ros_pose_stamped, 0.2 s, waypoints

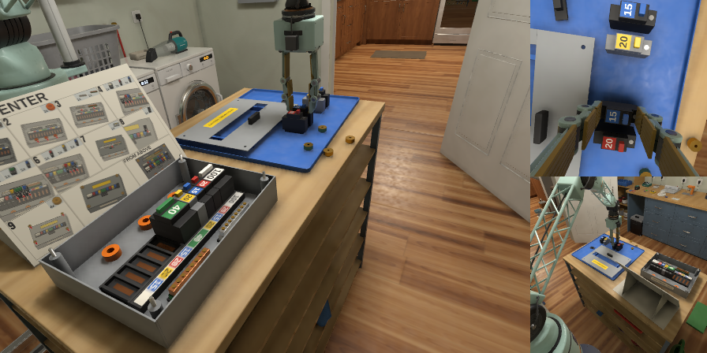R 901 361 960, 0 1 -100, 100 5 0, 60. Base. Camera 1305 -487 1312, -46 69 -55, 86 51 -9
pose: {position: {x: 0.9010, y: 0.3608, z: 0.9600}, orientation: {x: -0.688, y: -0.726, z: -0.003, w: 0.002}}
gripper: {position: 0.0603}
base: {forward: 0.0000, left: 0.0000, turn_left: 0.000}

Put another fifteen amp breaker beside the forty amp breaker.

pose: {position: {x: 0.9012, y: 0.3608, z: 0.9602}, orientation: {x: -0.687, y: -0.726, z: -0.001, w: -0.001}}
gripper: {position: 0.0332}
